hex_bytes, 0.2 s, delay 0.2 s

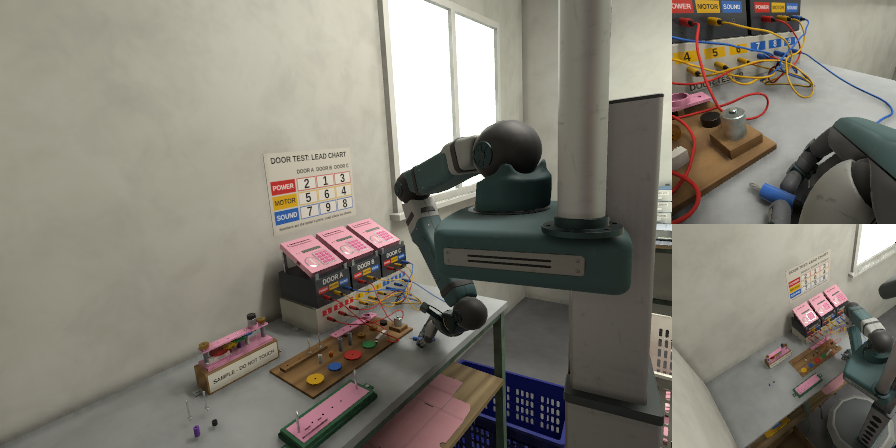R 180 531 946, -59 77 23, 35 0 94, 1, tips 18 35 105, 19 59 106, 6 43 67. Camera 527, -2 18 98, 99 10 0

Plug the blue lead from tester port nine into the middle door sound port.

7F87F6807800800800FFF8008008007FF8007FC80080D800
